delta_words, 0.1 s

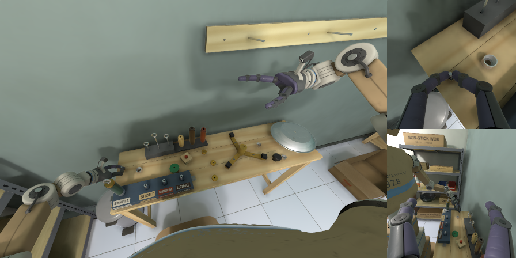R 182 204 344, -97 7 -25, -25 -2 97, 126, tips 0 -74 146, 0 74 147. L -392 660 317, 27 74 62, 92 0 -40, 2, tips 0 8 145, 0 -10 146. Base. Head -14 47. Camera 689, 0 74 68, 100 0 0

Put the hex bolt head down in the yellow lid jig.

R right 0 tipaway 0 L up 6 close 2t500484492i500523488
